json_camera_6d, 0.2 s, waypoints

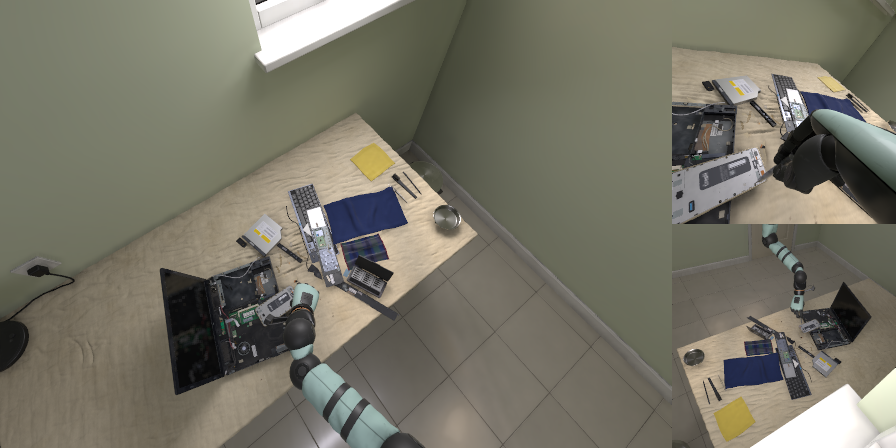R -127 245 867, -24 40 88, 22 -87 45, 0, tips 15 38 124, 21 54 125, 5 51 124, -12 43 55, -28 40 51. Base. Camera 1777, 0 -38 -93
{"arm": {"position": [-0.127, 0.245, 0.867], "rotation": [-0.945, -0.302, -0.124, 0.217, -0.865, 0.452], "gripper": 0.000, "thumb": [0.015, 0.038, 0.124], "index": [0.021, 0.054, 0.125], "middle": [0.005, 0.051, 0.124], "ring": [-0.012, 0.043, 0.055], "little": [-0.028, 0.040, 0.051]}, "base": [0.000, 0.000, 0.000]}

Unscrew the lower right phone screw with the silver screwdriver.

{"arm": {"position": [-0.128, 0.246, 0.867], "rotation": [-0.845, -0.534, 0.037, 0.487, -0.739, 0.465], "gripper": 0.000, "thumb": [0.016, 0.052, 0.119], "index": [0.020, 0.042, 0.121], "middle": [0.005, 0.047, 0.122], "ring": [-0.012, 0.042, 0.056], "little": [-0.027, 0.040, 0.051]}, "base": [0.000, 0.000, 0.000]}
